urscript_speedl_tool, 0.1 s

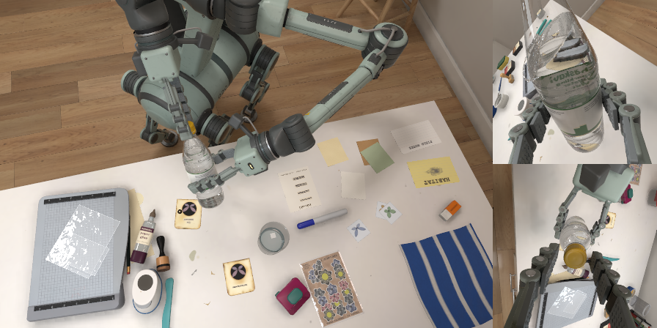R -95 582 320, 22 85 -48, 9 -51 -86, 46. L -73 703 252, -84 50 -21, 7 48 87, 60. Camera 810, 4 93 37, 100 -5 0

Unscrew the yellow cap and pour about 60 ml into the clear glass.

speedl(in_tool([0.000, 0.000, 0.000, 0.00, 0.00, 0.00]), a=5) # right
rq_move(208) # right
speedl(in_tool([0.000, 0.000, 0.000, 0.00, 0.00, 0.00]), a=5) # left
rq_move(137) # left
